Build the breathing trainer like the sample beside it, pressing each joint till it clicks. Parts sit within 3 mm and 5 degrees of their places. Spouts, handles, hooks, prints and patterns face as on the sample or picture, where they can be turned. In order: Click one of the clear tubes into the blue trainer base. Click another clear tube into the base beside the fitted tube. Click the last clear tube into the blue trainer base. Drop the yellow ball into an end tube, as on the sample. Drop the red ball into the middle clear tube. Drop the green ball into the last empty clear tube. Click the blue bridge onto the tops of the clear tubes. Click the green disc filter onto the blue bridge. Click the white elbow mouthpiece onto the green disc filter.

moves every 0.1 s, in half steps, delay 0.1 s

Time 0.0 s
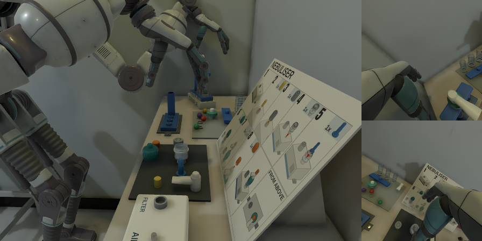C522 R496538420501600500600499491119t521486652i530630654m506630655e393528346 L534536561500600499400500509119t521513652i530370654m506370654e443562530

hold
L487484490e500504514
L469458474e503500511
L458444466e511478458
L469460474e511472441
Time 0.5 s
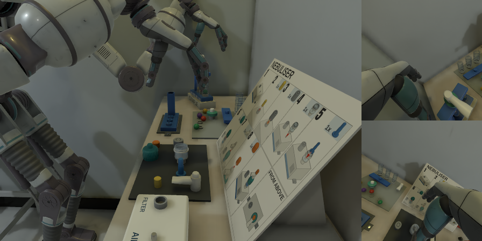C522 R496538420501600500600499491119t521486652i530630654m506630655e393528346 L530531558500600500400500509119t521513652i530370654m506370654e443563532

Le507484465
hold
hold
hold
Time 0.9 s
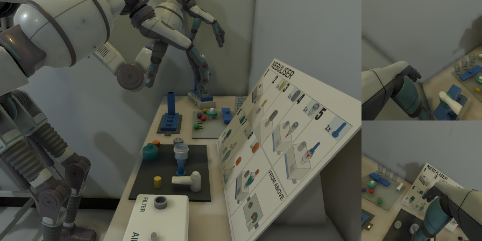C522 R496538420501600500600499491119t521486652i530630654m506630655e393528346 L528528555500600499400500509119t521514652i530370654m506370654e445559524

hold
B500499500
B499497500
B499493500
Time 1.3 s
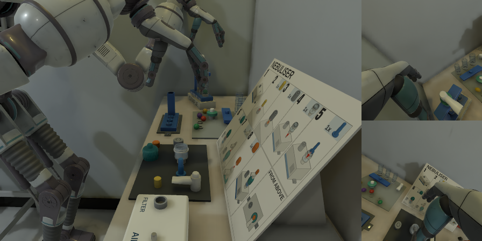C522 R495538420501600500600499491119t521486652i530630654m506630655e394528346 L528528555500600499400500509119t521514652i530370654m506370654e445559524

B498489500
B498486500
B497482500
B497479500
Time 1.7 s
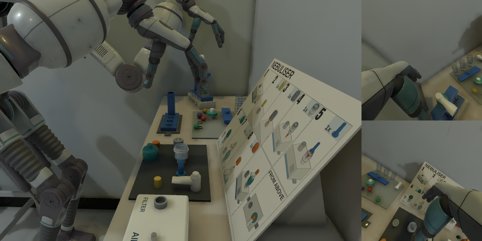C522 R494538415501600500600499491119t521486652i530630654m506630655e393528342 L527528551500600499400500509119t521514652i530370654m506370654e444559520

B496476500
B496473500
B495470501
B495468501
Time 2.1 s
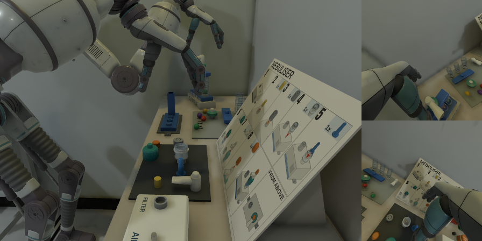C522 R492538405501600500600499491119t521486652i530630654m506630655e390528332 L524528541500600499400500509119t521514652i530370654m506370654e442559510

B494466500
B494464500
B494462500
B494461500
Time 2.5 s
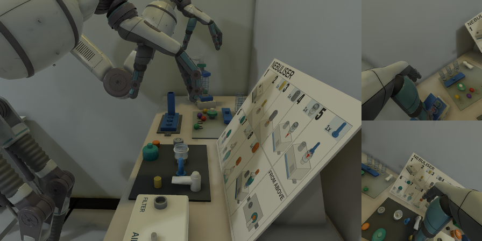C522 R488538391501600500600499491119t521486652i530630654m506630655e387528318 L520528527500600499400500509119t521514652i530370654m506370654e438559497

B494461500
B494460501
B493459501
B493459500
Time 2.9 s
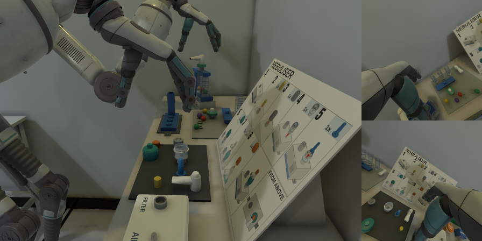C522 R484538375501600500600499491119t521486652i530630654m506630655e383528302 L516528510500600499400500508119t521514652i530370654m506370654e434559481

B493460500
B494461500
B494462500
B494463500
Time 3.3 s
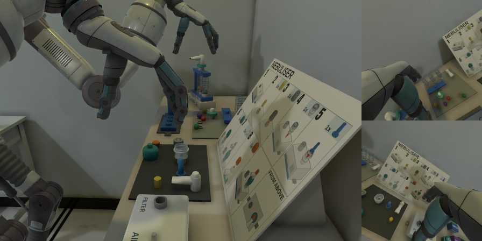C522 R480538358501600500600499491119t521486652i530630654m506630655e379528286 L512528494500600499400500508119t521514652i530370654m506370654e430559464

B494465501
B495467501
B495470500
B496472500
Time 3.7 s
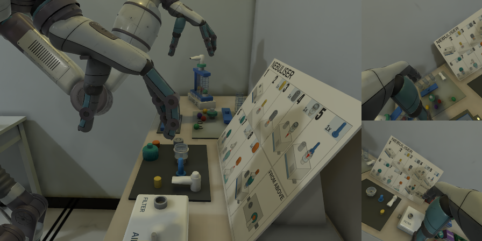C522 R476538344501600500600499492119t521486652i530630654m506630655e375528271 L508528480500600499400500508119t521514652i530370654m506370654e426559450

B496475500
B497478500
B497481500
B497484500
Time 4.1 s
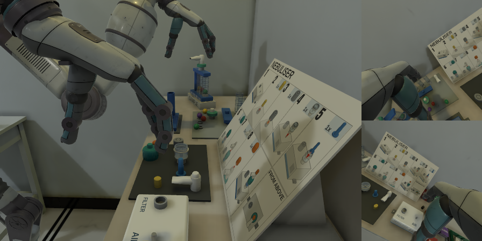C522 R474538334501600500600499492119t521486652i530630654m506630655e373528261 L506528470500600500400500508119t521514652i530370654m506370654e423559439

B498488500
B499492500
B499496500
hold
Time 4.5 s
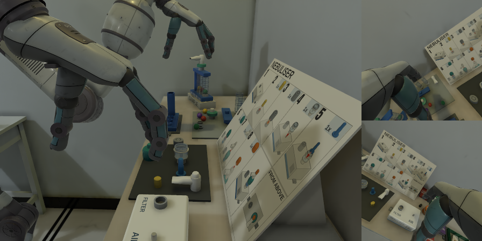C522 R473538329501600500600499492119t521486652i530630654m506630655e371528255 L505528465500600500400500508119t521514652i530370654m506370654e422559434

hold
hold
hold
hold
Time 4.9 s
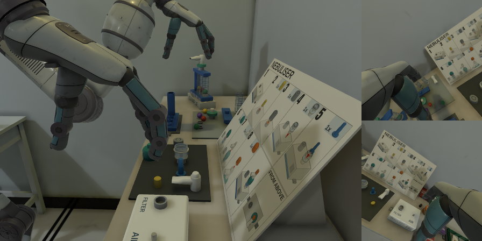C522 R473538330501600500600499492119t521486652i530630654m506630655e371528255 L504528466500600499400500508119t521514652i530370654m506370654e422559434

L511494506t500499500i500501500m500501500e507496516
L527492516t500496501i500504501m500505500e514498542
L549508533t500492501i500507501m500508500e515506581
L568530545500498500500t500490501i500510501m500510500e507516612
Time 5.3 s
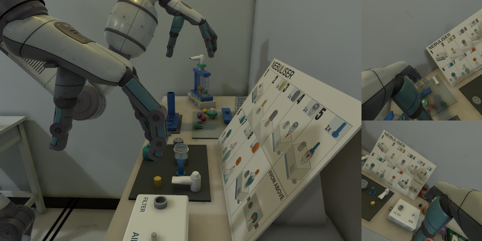C522 R473538329501600500600499492119t521486652i530630654m506630655e371528255 L508527467500600500400500508117t522511653i530373654m506373654e423559437

L579544551t500489500i500511500m500511500e500516627
L583550552t500490500i500510500m500511500e497510630
L582556551t500490500i500510500m500511500e491504627
L582558551t500489500i500510500m500511500e490496626
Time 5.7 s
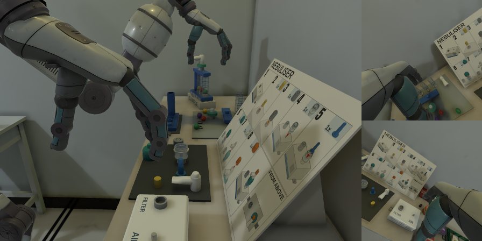C522 R473538330501600500600499492119t521486652i530630654m506630655e371528255 L525536478498600500400498507090t522498653i530387655m506387654e425561462

L581560550499498496500t500488500i500511500m500511500e490488615
L579564551t500489500i500510500m500511500e497484576
L581564550t500490500i500510500m500511500e508480537
L581562547499498496500t500491500i500511500m500511500
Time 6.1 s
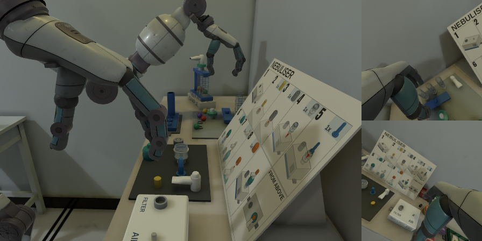C522 R473538330501600500600499492119t521486652i530630654m506630655e371528255 L541548488499600500400499507063t522484653i530400655m506400655e424557484

L573564543t500491500i500511500m500511500
L565558540t500491500i500506500m500505500
L547548530t500497500i500502500m500501500
L527534518t500496499i500506499m500503499
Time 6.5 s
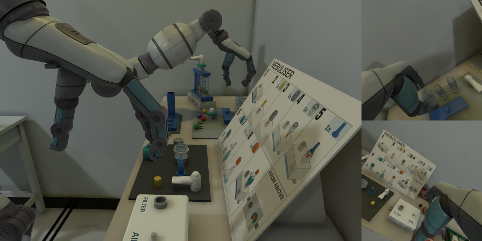C522 R473538330501600500600499492119t521486652i530630654m506630655e371528255 L556560497499600500400499506042t522473653i530411655m506411655e429552487

L511520506t500501500i500503500m500502500
Lt500498500m500503500
Lt500495499i500503499m500501500
Lt500499500i500499500
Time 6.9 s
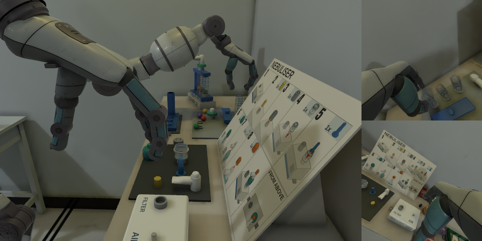C522 R473538330501600500600499492119t521486652i530630654m506630655e371528255 L558564498500600500400500506038t522472653i530414655m506413654e429551488

L500504500t500499500
L500514500
L500526497
L500538497
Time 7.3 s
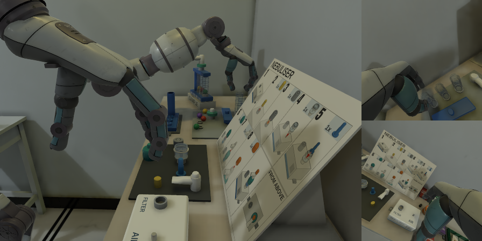C522 R473538330501600500600499492119t521486652i530630654m506630655e371528255 L558566498500600500400500506036t522470653i530414655m506414654e429551488

L500546497i500502500m500501501
L500542500m500499500
L500530500t500494499i500505499m500502499
L500514500t500498501i500501500m500502500
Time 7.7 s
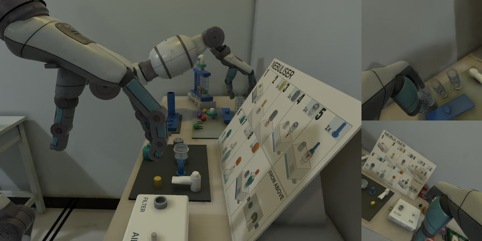C522 R473538330501600500600499492119t521486652i530630654m506630655e371528255 L558574497500600500400500506035t522470653i530415655m506414654e427554487

L500506500t500498500i500503500m500502500
Lt500494499i500505499m500503500
Lt500499500i500501500m500502500
Lt500497500i500502500m500504500
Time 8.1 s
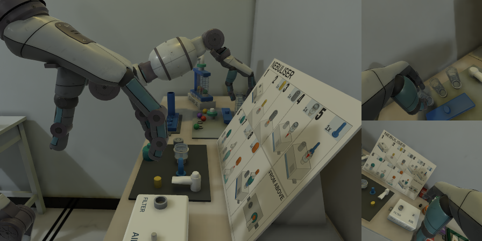C522 R473538330501600500600499492119t521486652i530630654m506630655e371528255 L558575497500600500400500506026t522465652i530420654m506417654e426555487

Lt500503501i500498501m500504501
Lm500504500
Lt500496499i500503499m500500499
Lt501484496i500510497m500502498
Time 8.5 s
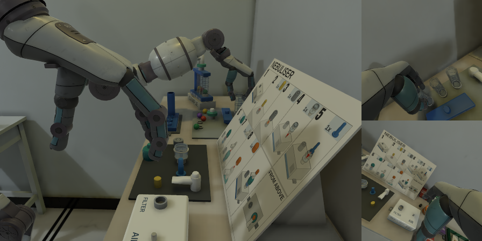C522 R473538330501600500600499492119t521486652i530630654m506630655e371528255 L558575497500600500400500506027t522467653i530419655m506421655e426555487

Lt502476493i500515495m500506497
Lt502478493i500514496m500509497
L500496500i500514496m500510497
L500482500
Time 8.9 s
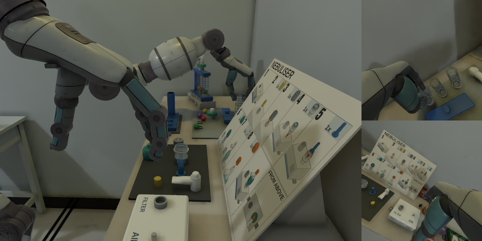C522 R473538330501600500600499492119t521486652i530630654m506630655e371528255 L558575497500600500400500506019t522461652i530423654m506420654e426555487

L497464500t501479494
L484438496t501479493
L467424490499498501500
L441428483
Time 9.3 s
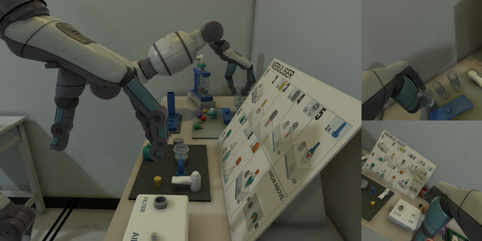C522 R473538330501600500600499492119t521486652i530630654m506630655e371528255 L556566497501600500400501506019t522461652i531424654m505420654e427554487

L417446476
L400470470e452554491
L395484469
L394500467
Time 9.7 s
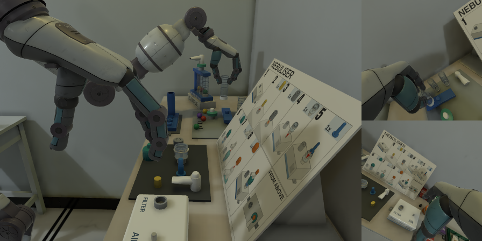C522 R473538330501600500600499492119t521486652i530630654m506630655e371528255 L539556492501600500400501505019t523461652i531424654m505420654e420561487

L394506467
L391512467
L393514469
L391518470
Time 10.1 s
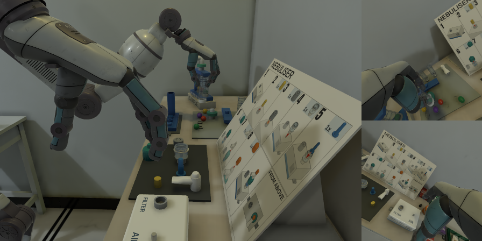C522 R473538330501600500600499492119t521486652i530630654m506630655e371528255 L517557486501600500400501505019t523461652i531424654m505420654e406573486

L393520472
L400524476e417538524
L411526481e419530532
L434526493
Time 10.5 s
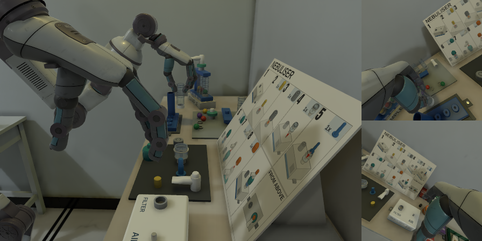C522 R473538329501600500600499492119t521486652i530630654m506630655e371528255 L495561480501600500400501505019t523461652i531424654m505420654e390582486

L458524500
L482516501
hold
hold
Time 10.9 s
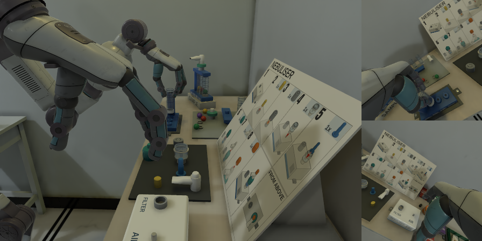C522 R473538330501600500600499492119t521486652i530630654m506630655e371528255 L487565480500600499400500505019t523461652i531424654m505420654e380586489

hold
L499510507500500497500
L497518514503500494500t500479493i499513495m501510496
L499522513
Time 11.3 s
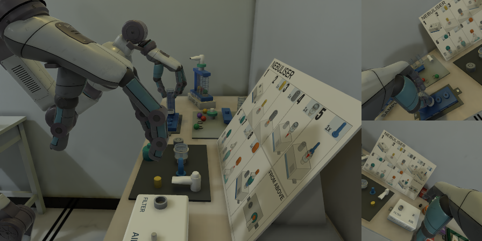C522 R473538330501600500600499492119t521486652i530630654m506630655e371528255 L487566481501600500400501505019t523461652i531424654m505420654e379586489

L500518506
L500516500
L500514500
L500514500
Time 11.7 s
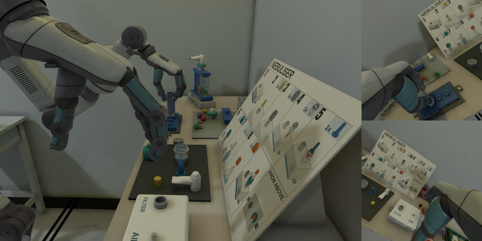C522 R473538330501600500600499492119t521486652i530630654m506630655e371528255 L487570482502600501400502505019t522461652i530424653m506420654e375588490

L500516500
L500522500
L500526500
L500536500500500500500
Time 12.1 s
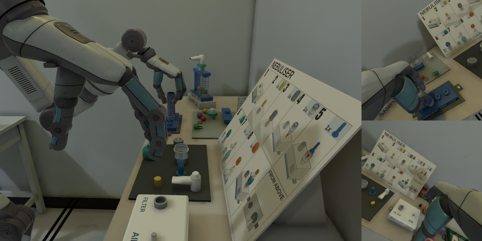C522 R473538330501600500600499492119t521486652i530630654m506630655e371528255 L487572482503600501400503505019t522462652i530424653m506421654e373588489

L501542501t502478493i499512496m500507498
L501542501
hold
hold
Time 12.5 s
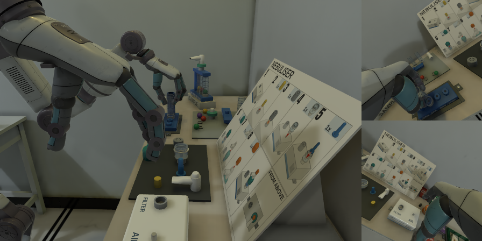C522 R472538329501600500600499492119t521486652i530630654m506630655e371528255 L487573482504600501400504505018t522461652i530425653m505420653e371589489

hold
L503540503
L503544503
hold
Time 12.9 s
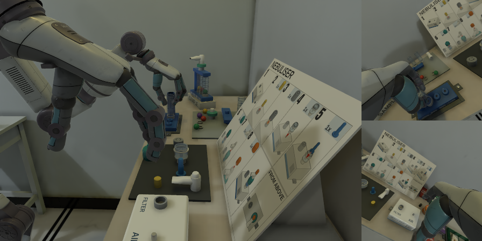C522 R472538329501600500600499492119t521486652i530630654m506630655e371528255 L487574482504600501400504505017t522461652i530426652m505420653e371589489

hold
hold
L501518504t501484495i500508498m501506499
L501506504t500495499i500503500m500502500
L501506504t500501500i500500499m500501500
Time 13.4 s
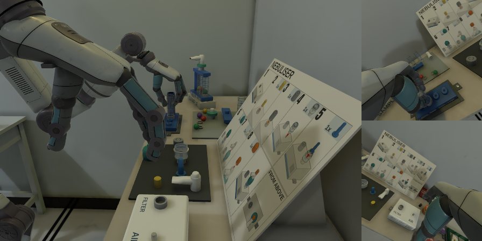C522 R472538329501600500600499492119t521486652i530630654m506630655e371528255 L487574482504600501400504505017t522461652i530426652m505420654e371589489

Li500499500m500499500
Lt500500499
Li500499500m500499499
Lt500502500i499497500m500497500
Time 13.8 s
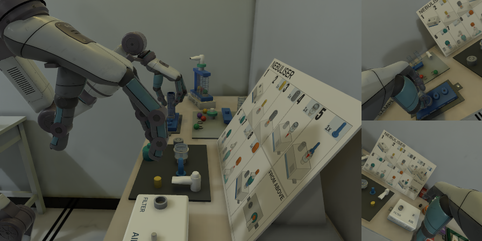C522 R473538330501600500600499492119t521486652i530630654m506630655e371528255 L487574482503600501400503505021t523463652i530425653m505418654e371589489

Lt500503501i499496500m500496500
Lt500504500
L500498500t500502500m500499500
L500484500t499505500i500495501m500498500
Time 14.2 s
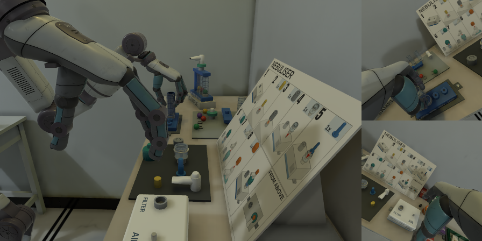C522 R473538330501600500600499492119t521486652i530630654m506630655e371528255 L487575482503600501400503505027t523466652i530421653m505415654e371589489

L500466500t499505501i500493501
L501440501i500493501
L507422501i500496501m501499501e561478504
L528414500m501499501
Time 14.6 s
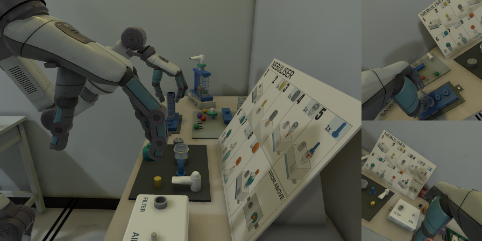C522 R473538330501600500600499492119t521486652i530630654m506630655e371528255 L487568482503600501400503505036t522471653i530414654m505413654e375587490

L549420499499500501500t500499501m501500501
L576438500t500498500
L595462502t500494499i500503499m500502499
L603484502t499500500i500501500m500501500
